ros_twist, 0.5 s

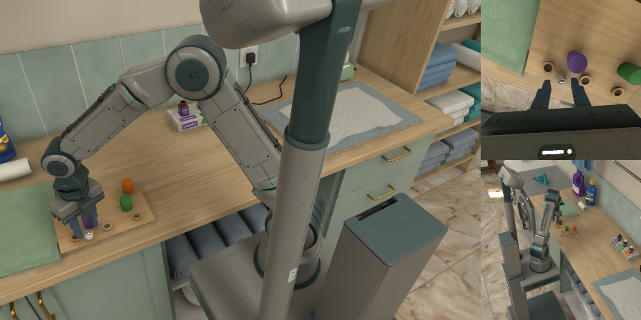R 361 401 54, 0 2 -100, 42 -91 -2, 35. Base. Camera -323 397 778, 64 -41 -64, -51 -86 4

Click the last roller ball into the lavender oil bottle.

twist: {linear: {x: -0.001, y: -0.001, z: -0.031}, angular: {x: 0.00, y: 0.00, z: 0.00}}
gripper: {position: 0.035}
cmd_vel: {linear: {x: 0.000, y: 0.000}, angular: {z: 0.000}}
